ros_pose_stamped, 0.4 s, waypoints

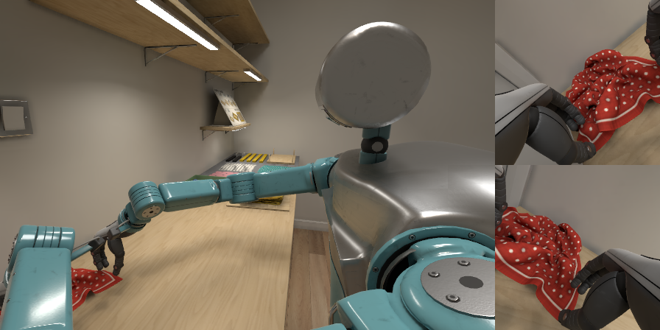R 699 -62 824, 6 9 -99, 97 -23 4, 36, tips 15 22 124, 21 72 125, 4 73 125. L 722 101 824, 3 -11 -99, -100 6 -4, 30, tips 15 -24 125, 21 -70 126, 4 -70 125. Base. Camera 245 406 1220, 20 -96 -22, -98 -21 1
right_pose: {position: {x: 0.6991, y: -0.0625, z: 0.8244}, orientation: {x: -0.782, y: -0.621, z: -0.054, w: 0.018}}
right_gripper: {position: 0.0362}
right_thumb: {thumb_x: 0.0149, thumb_y: 0.0215, thumb_z: 0.1241}
right_index: {index_x: 0.0210, index_y: 0.0724, index_z: 0.1252}
right_middle: {middle_x: 0.0045, middle_y: 0.0729, middle_z: 0.1253}
left_pose: {position: {x: 0.7215, y: 0.1010, z: 0.8240}, orientation: {x: 0.683, y: -0.728, z: 0.050, w: 0.026}}
left_gripper: {position: 0.0303}
left_thumb: {thumb_x: 0.0153, thumb_y: -0.0243, thumb_z: 0.1245}
left_index: {index_x: 0.0210, index_y: -0.0697, index_z: 0.1256}
left_middle: {middle_x: 0.0042, middle_y: -0.0696, middle_z: 0.1250}
base: {forward: 0.0000, left: 0.0000, turn_left: 0.000}

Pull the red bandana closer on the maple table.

right_pose: {position: {x: 0.6992, y: -0.0624, z: 0.8042}, orientation: {x: -0.784, y: -0.618, z: -0.054, w: 0.017}}
right_thumb: {thumb_x: 0.0150, thumb_y: 0.0212, thumb_z: 0.1242}
right_index: {index_x: 0.0210, index_y: 0.0723, index_z: 0.1252}
right_middle: {middle_x: 0.0045, middle_y: 0.0730, middle_z: 0.1252}
left_pose: {position: {x: 0.7217, y: 0.1004, z: 0.8037}, orientation: {x: 0.683, y: -0.728, z: 0.050, w: 0.026}}
left_gripper: {position: 0.0298}
left_thumb: {thumb_x: 0.0154, thumb_y: -0.0242, thumb_z: 0.1238}
left_index: {index_x: 0.0210, index_y: -0.0688, index_z: 0.1248}
left_middle: {middle_x: 0.0042, middle_y: -0.0700, middle_z: 0.1251}
